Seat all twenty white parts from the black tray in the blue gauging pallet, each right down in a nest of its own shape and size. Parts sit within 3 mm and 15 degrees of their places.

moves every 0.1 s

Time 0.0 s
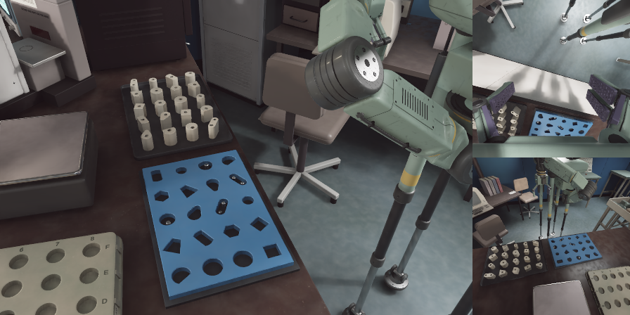C540 R568601471500600500557500418120e541573392

hold
B500499499
B501495497
B502489493
B504482490
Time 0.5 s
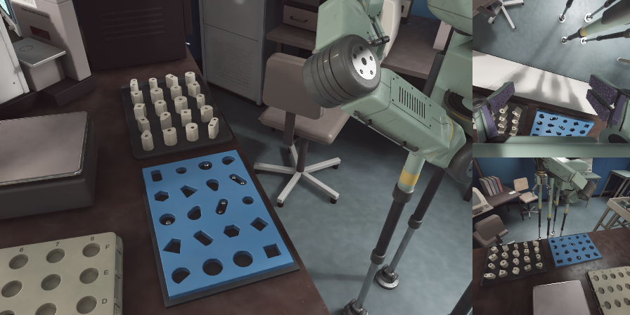C540 R567601473499600500556500417120e539573394

B505477487
B505473484
B506468480
B507464478
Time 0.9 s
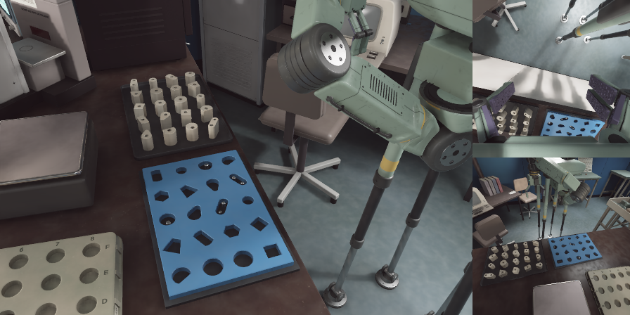C540 R560601485499600500552500415120e529573407

B507461477
B508459475
B508457474
B508455473
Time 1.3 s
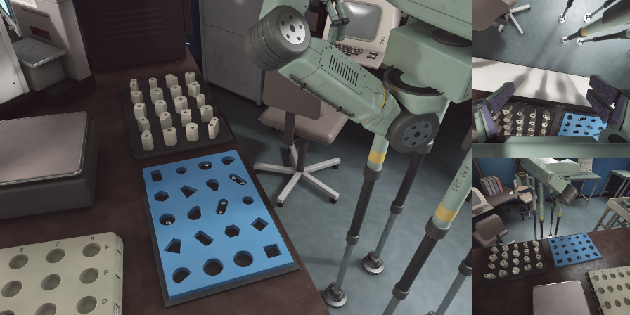C540 R552601504499600500546500411120e515573429

B508454473
B508455473
B508456474
B508458475
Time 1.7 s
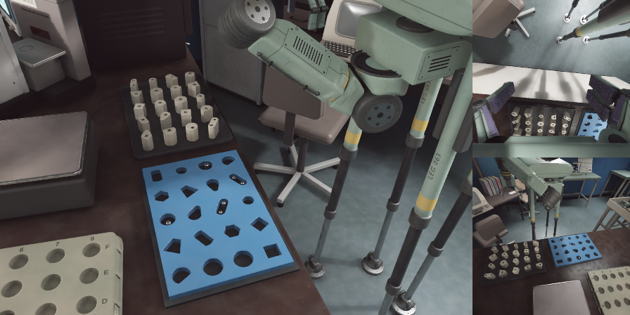C540 R544601526499600500539500408120e502573454

B508462477
B507465478
B506469481
B505472483
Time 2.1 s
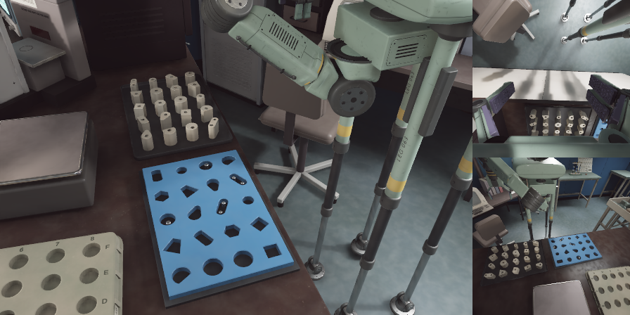C540 R539601544499600500533500406120e492573474

B504477487
B503483490
B502490494
B501495497
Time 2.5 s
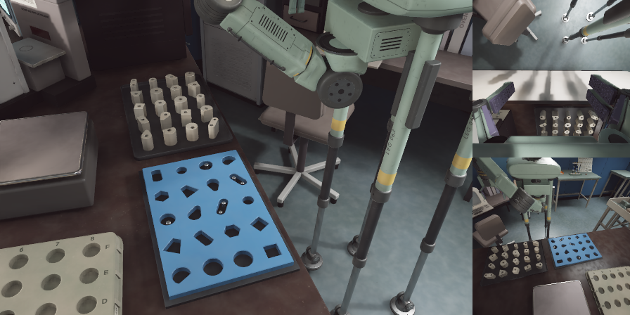C540 R537601553499600499530500405120e488573485

hold
hold
R497502495500498500460
R492505488500496500460
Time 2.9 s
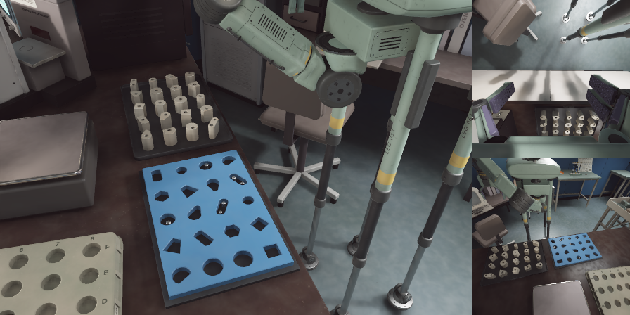C540 R536601553499600500531500405119e488573484

R484509477500492500460
R478513467500489500460
R473517459500486500460
R471519455500484500460
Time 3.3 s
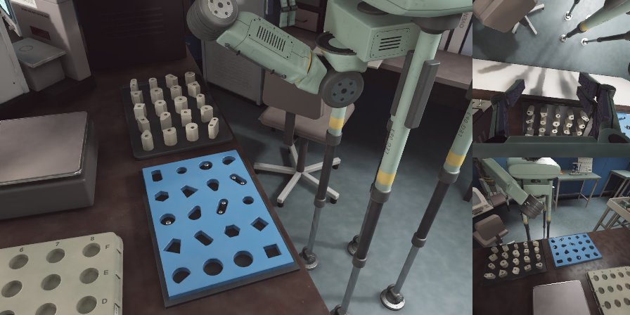C540 R528606541499600500545500411088e485579469

R470520455500484500460
R469520454499484500460e509521437
R469520454499484500460e521514432
R469520454499484500467e533507430
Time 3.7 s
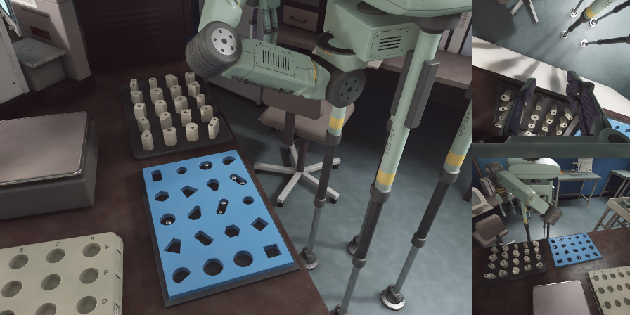C540 R515615522500600500564501423051e488588443

R470520454499484500500e541505434
R470519454499484500500e544505441
R469520454500484500500e549504446
R469519454500484500500e546507455
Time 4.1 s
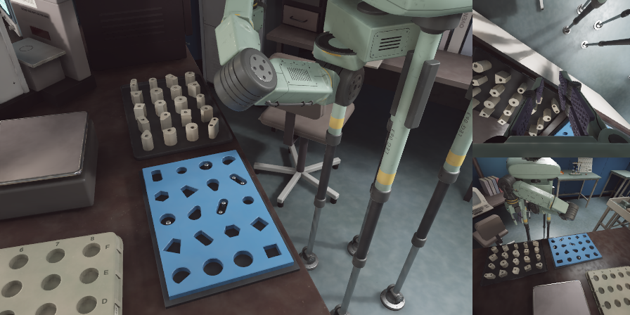C540 R503623503500600500580500439027e505591417

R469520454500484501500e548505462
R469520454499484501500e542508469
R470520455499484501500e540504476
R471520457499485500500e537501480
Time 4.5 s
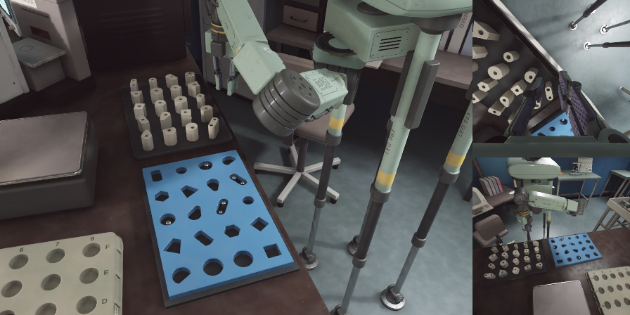C540 R490631485500600500591500459027e523594404

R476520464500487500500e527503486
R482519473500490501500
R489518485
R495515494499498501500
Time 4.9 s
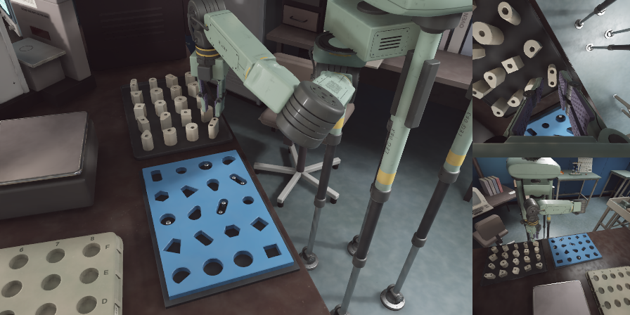C540 R482639473500600501596500473027e531597399

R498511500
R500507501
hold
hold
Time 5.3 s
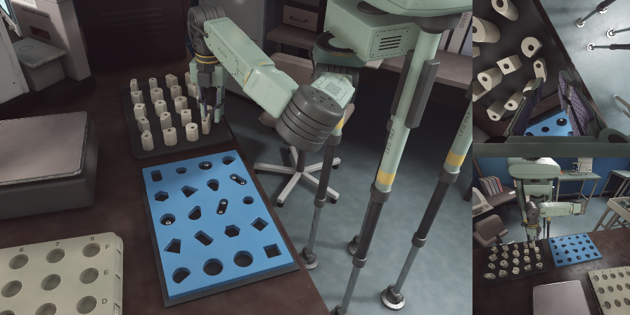C540 R482643473500600500596500473027e531598398

hold
hold
R491499509500491500500
R484499517500483500500
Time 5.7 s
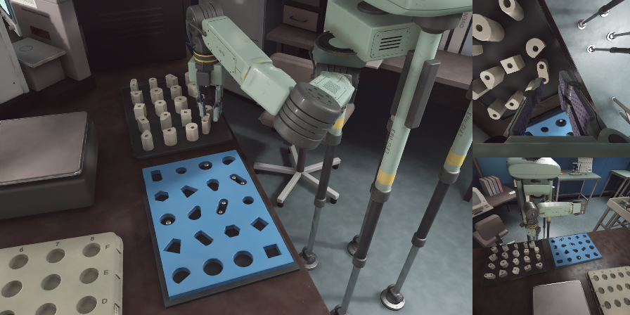C540 R480642475500600500598500481027e530597399

R486501515500485500500
R494504506
hold
hold
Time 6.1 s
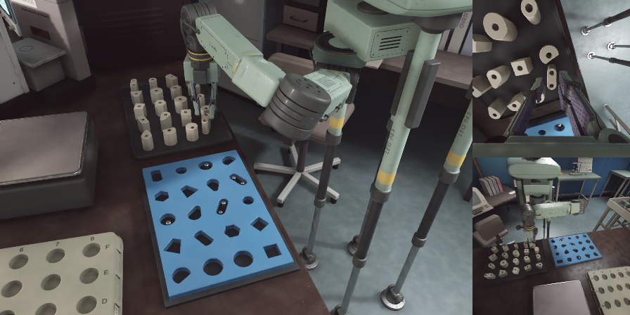C540 R477643478500600500599500490027e526594402

hold
R501507499
R501514499
R500517500
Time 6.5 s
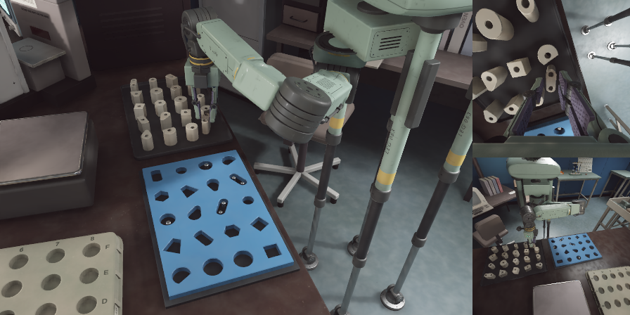C540 R478647477500600500599500490027e526596401

R499514500500501500483
R500510500
R500505500500500500500
R500502500
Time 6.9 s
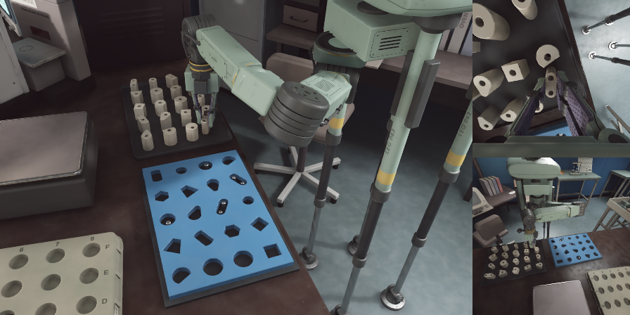C540 R477650477500600500599500489019e525598401

R500501500
hold
hold
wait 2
R500489500
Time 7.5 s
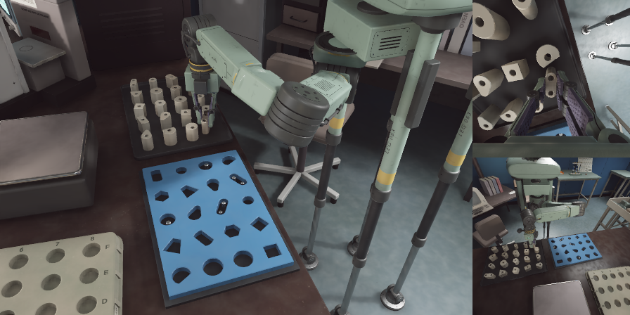C540 R477650477500600500599500489018e525598401

R501476499
R502466494500497500500
R505466488500494500500
R510477475500488500500
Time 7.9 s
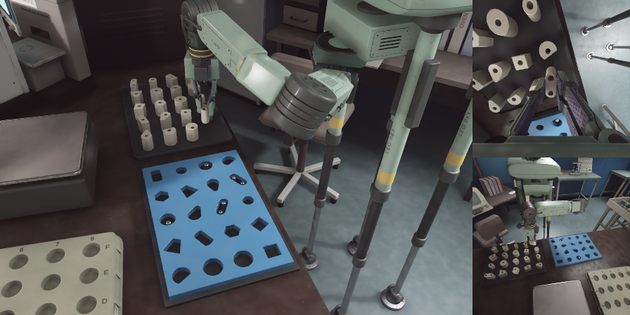C540 R478639475500600500600500493018e529593401

R514491464500483499500
R518499455500478499500
R519500451500477499500
R520500450499476500500
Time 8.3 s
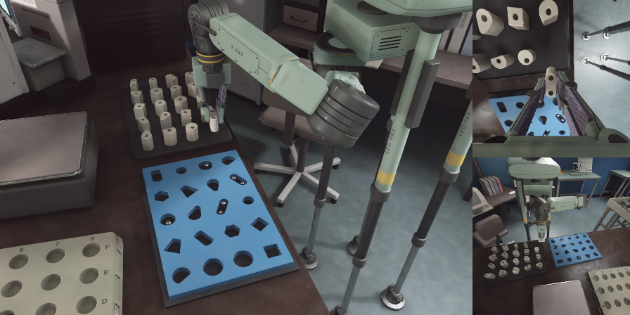C540 R485636458500600501598500522018e548594395

R520500450499476500500
R521500449499475500500
R521500449500476499500
R519500452500477499500e546501504
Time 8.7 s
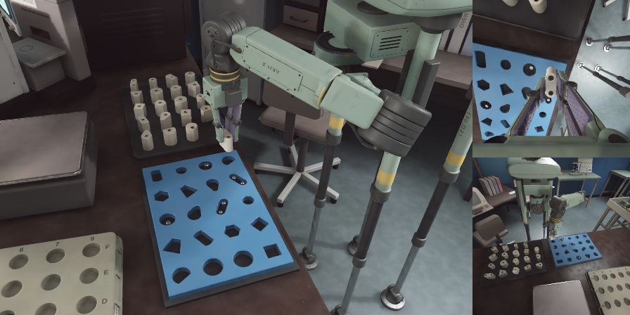C540 R493636437500600500585500553018e569597393

R517501456499478500500e545488511
R514505465499483500500e536486512
R510509476499489500500
R504515487500494500500
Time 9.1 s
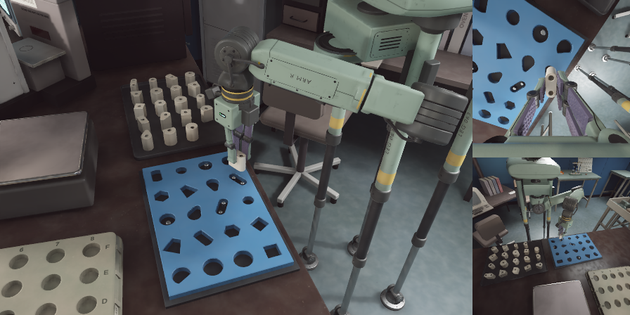C540 R499638422500600500569500573018e584595396

R501518496
R500515500
R500509501
R500504500
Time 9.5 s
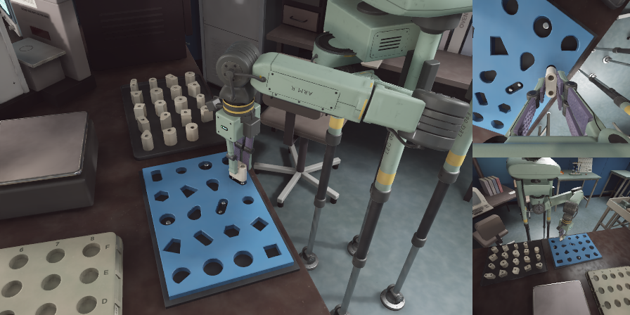C540 R499644421500600500567500574018e585597396

hold
hold
hold
R500501500
R500503500
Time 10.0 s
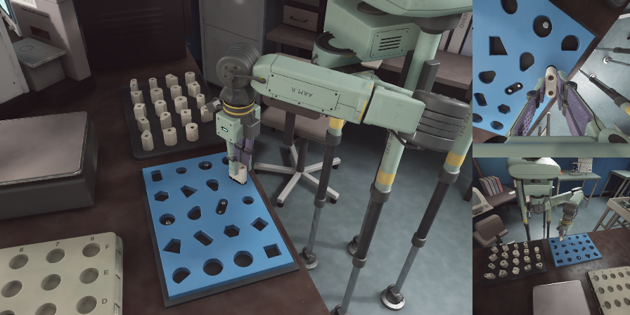C540 R499645421500600500567500574018e585598396

R500505500
R500505500
R500505500
R500505500
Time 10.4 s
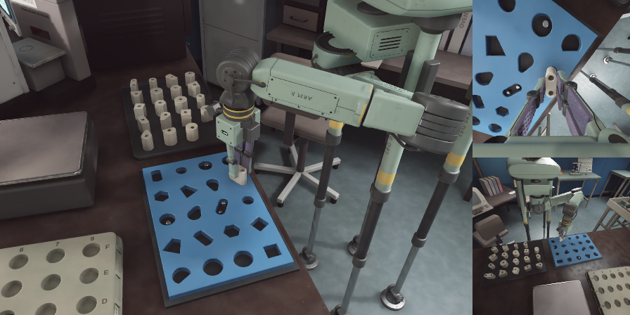C540 R499647421500600500567500574018e585599395

R500505500
R500505500
R500505500
R500505500
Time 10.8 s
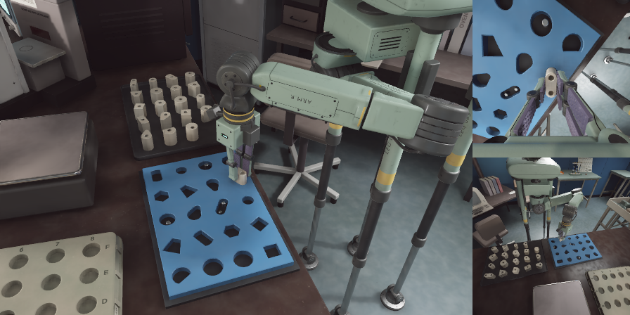C540 R499649421500600500567500574018e585600395

R501504500
hold
hold
R500500500
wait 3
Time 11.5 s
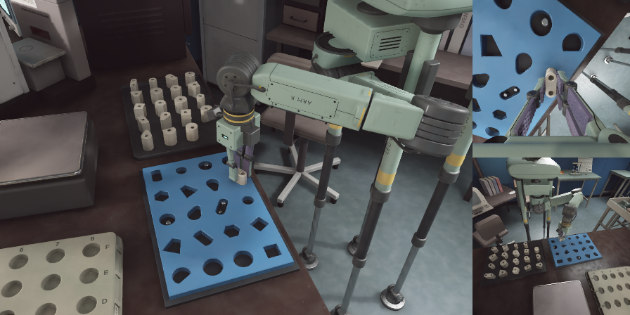C540 R499649421500600500567500574018e585600395

R500500500500500500510
R500500500500500500508
hold
hold
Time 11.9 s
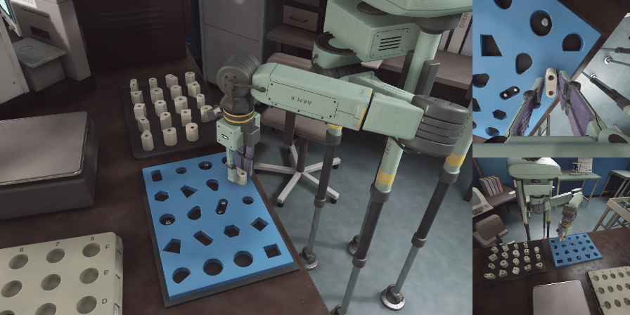C540 R499650421500600500567500574026e585600395

R500496500
R500485500
R498476501500498500500
R494476506500495500500
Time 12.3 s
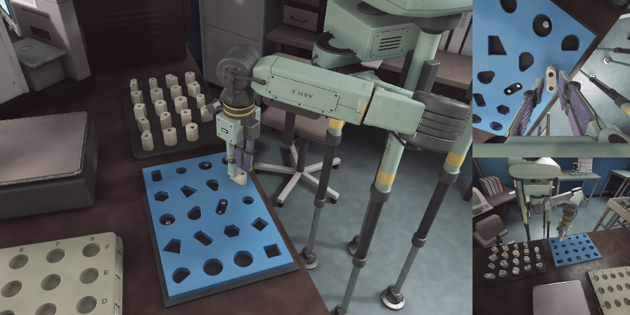C540 R499644421500600500567500575026e585597396

R486483513500490499509
R476491521500482499500
R468498528500476500500e461480501
R463500534500471500500e451489498
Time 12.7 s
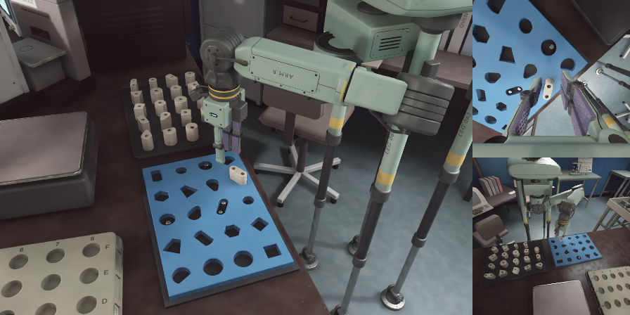C540 R491639429501600500548500588035e574589397

R460501536500470500500e443499497
R459500537500469500500e441503499
R461501535500469501500e444505503
R460500536500469501500e445501508
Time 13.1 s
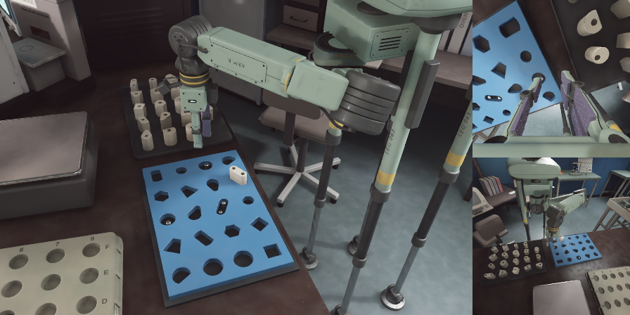C540 R475640444501600500507500600035e550589397

R460500536500469501500e445501512
R462501534500471500500e451497516
R466502531501474501500e456503515
R474506523500480501500e466509510
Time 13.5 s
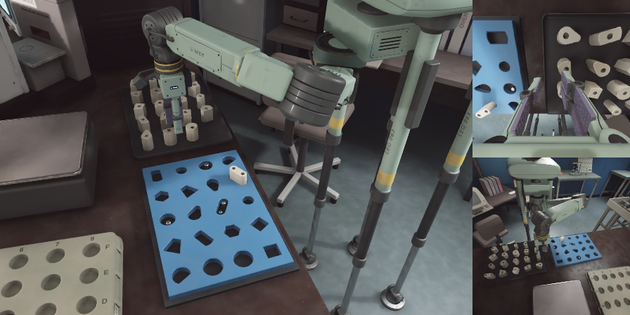C540 R459640458501600500466501594035e529588403

R483510515500487501500
R492510506500493501500
R498507502
hold
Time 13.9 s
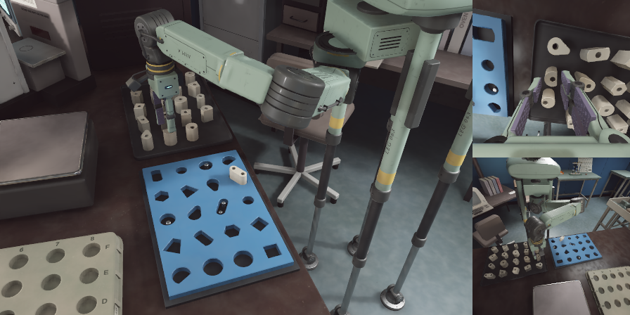C540 R455643462500600499455500589035e524591405

hold
R500501500
hold
R500503500
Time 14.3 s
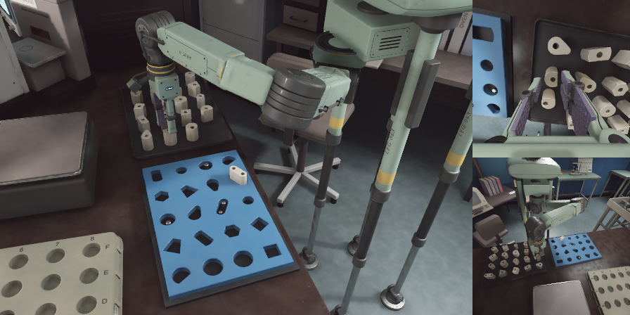C540 R455644462500600500455500589035e524591404

R500509500
R500515500
R500516500
R500512500500501500483
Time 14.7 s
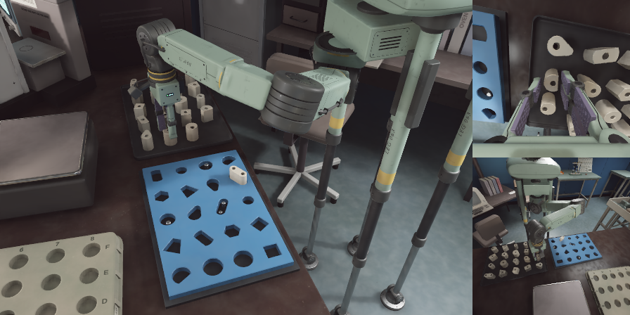C540 R455649462500600500455500589035e523593404

R500508500
R500504500
hold
hold
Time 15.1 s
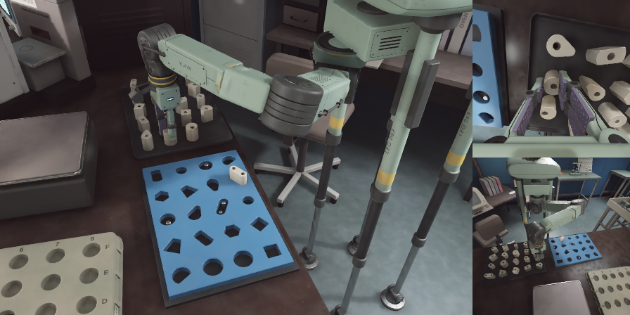C540 R455651462500600500456500590025e523594403

hold
hold
R500489500501500500490
R500476499
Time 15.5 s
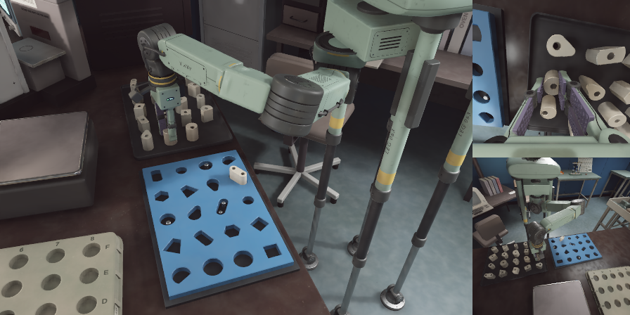C540 R455650462500600500456500590025e524594403

R501467494500504500500
R502466488499509500500
R504478476500518499500
R506491465500526500500
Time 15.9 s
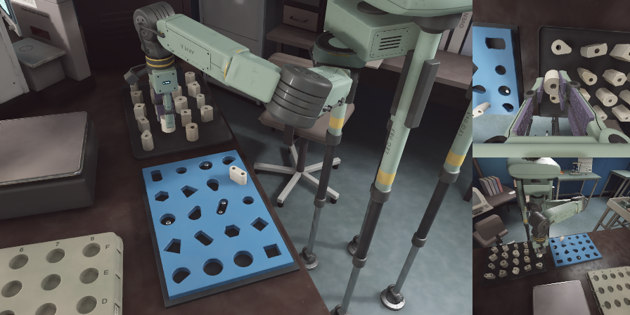C540 R456637457500600500468500595025e527590403

R507499456500532500500
R508500453499535500500
R509500451499536500500e526508489
R509501450499537500500e527506490
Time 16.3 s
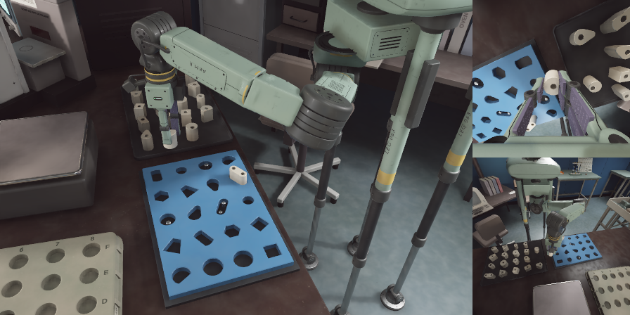C540 R459637438500600500515500599025e536597397

R509500451500537500500e526501493
R508500452500537500500e524500494
R508501450499537500500e524495497
R508500450499538501500e522497497
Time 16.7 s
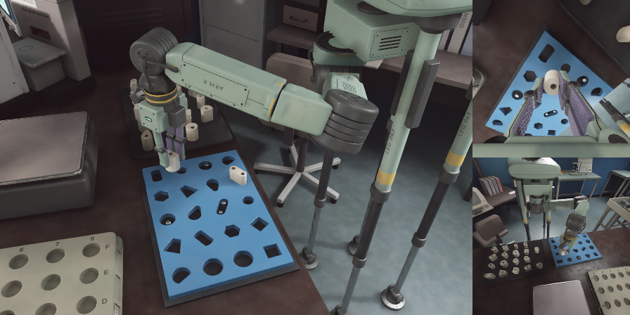C540 R462637418500600501563499577025e547597394

R508500452499537501500e516502497
R509500451500537500500e515500498
R509501451500537500500e513499499
R509500450499538501500e510502498
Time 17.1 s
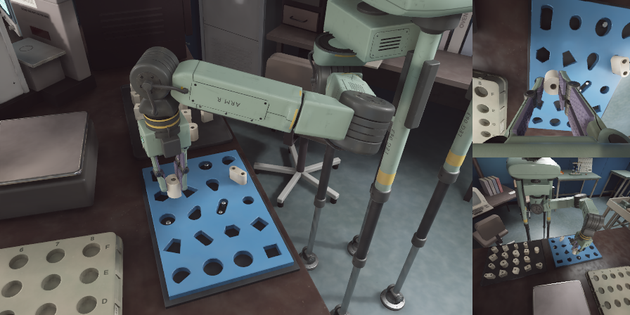C540 R465637398500600501593499536025e553597393

R508500451499538501500e507505498
R508500450499538500500e503499500
R508500450499538500500e501497501
R508500452499537500500
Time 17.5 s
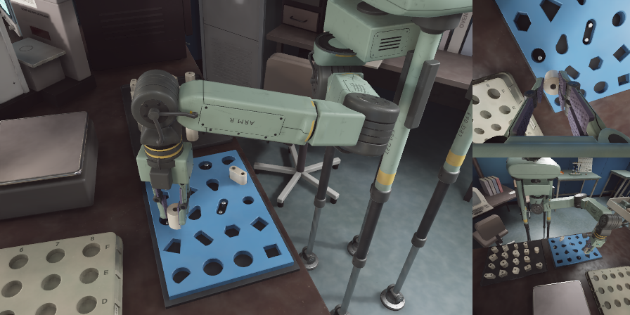C540 R469637377500600501599500483025e555597393

R508500453499536501500
R507502458499533501500
R506506467499526500500
R504510477499518500500
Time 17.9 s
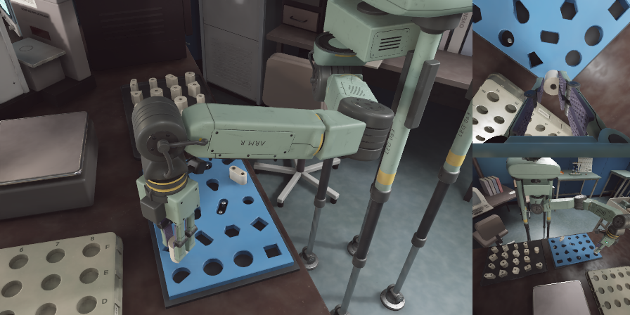C540 R472638360500600501581501441025e552600393

R501515488499510500500
R500518496
R499515500
R500510500
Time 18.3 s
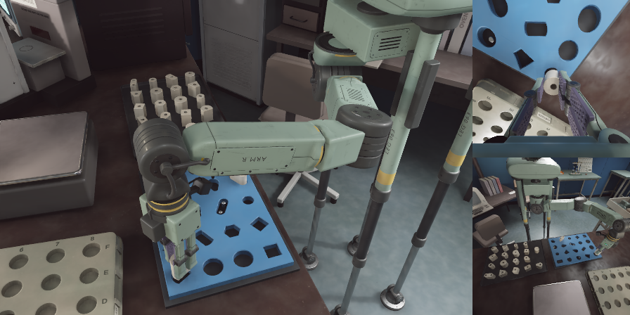C540 R472644356500600500575500434025e553603392

hold
R500501500
hold
hold
R500501501
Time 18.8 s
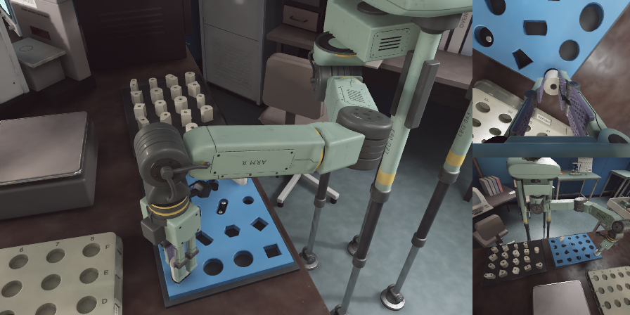C540 R472645356500600500575500434025e553604392

R500502501500501500500
R500504501
R500505500500501500500
R500505500
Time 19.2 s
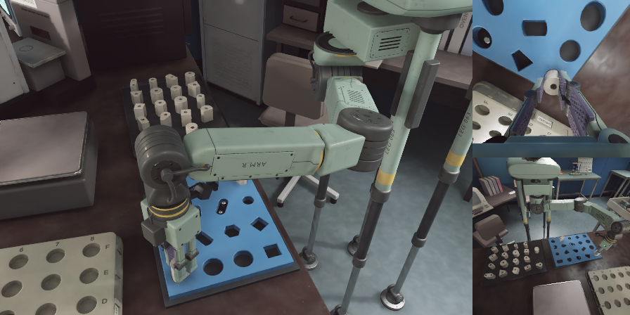C540 R472647357500600500574500433025e553605391

R500505500
R500505500
R500505500
R500505500
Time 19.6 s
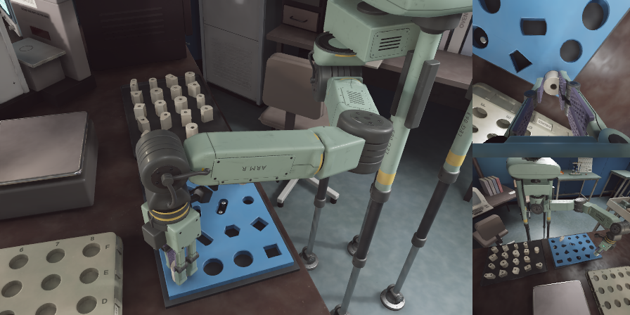C540 R472649357500600500575500433025e554606391

R500505500
R500504500
hold
hold
R500500500
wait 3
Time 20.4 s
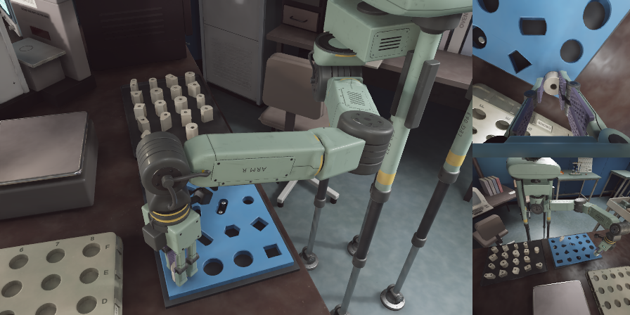C540 R472650357500600500575500433025e554606391

R500500500500500500510
R500500500500500500508
hold
hold
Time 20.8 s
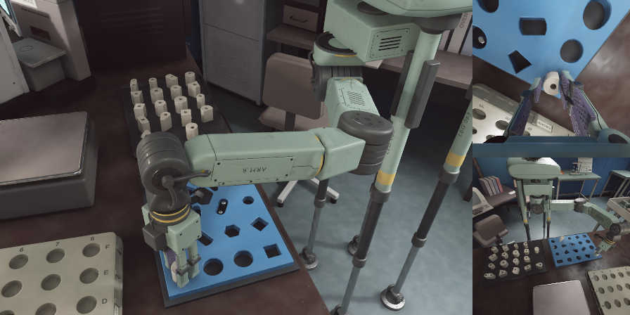C540 R472650357500600500575500433033e554606391

R500496500
R500485500
R499476502
R497476508500498500500
